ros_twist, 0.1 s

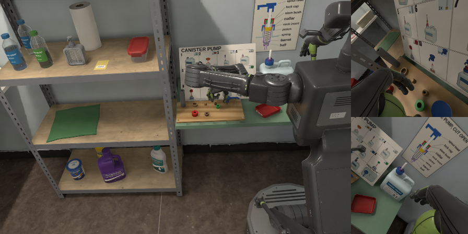R 281 3 1078, 0 0 -100, 100 0 0, 96, tips 15 -12 123, 21 106 124, 4 106 125, -13 107 122, -28 104 102. L 429 362 797, 0 0 -100, -39 -92 0, 47, tips 15 -16 124, 24 -78 126, 6 -78 125, -10 -40 66, -21 -40 59. Base. Camera -793 560 1742, 76 3 -65, -4 -100 -9

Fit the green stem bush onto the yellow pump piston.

right_twist: {linear: {x: 0.003, y: 0.000, z: -0.001}, angular: {x: 0.00, y: 0.00, z: 0.00}}
right_gripper: {position: 0.096}
right_thumb: {thumb_x: 0.000, thumb_y: 0.000, thumb_z: 0.000}
right_index: {index_x: 0.000, index_y: 0.000, index_z: 0.000}
right_middle: {middle_x: 0.000, middle_y: 0.000, middle_z: 0.000}
right_ring: {ring_x: 0.000, ring_y: 0.000, ring_z: 0.000}
right_little: {little_x: 0.000, little_y: 0.000, little_z: 0.000}
left_twist: {linear: {x: -0.002, y: 0.004, z: -0.018}, angular: {x: -0.04, y: 0.00, z: 0.15}}
left_gripper: {position: 0.047}
left_thumb: {thumb_x: 0.000, thumb_y: 0.000, thumb_z: 0.000}
left_index: {index_x: 0.000, index_y: 0.000, index_z: 0.000}
left_middle: {middle_x: 0.000, middle_y: 0.000, middle_z: 0.000}
left_ring: {ring_x: 0.000, ring_y: 0.000, ring_z: 0.000}
left_little: {little_x: 0.000, little_y: 0.000, little_z: 0.000}
cmd_vel: {linear: {x: 0.000, y: 0.000}, angular: {z: 0.00}}
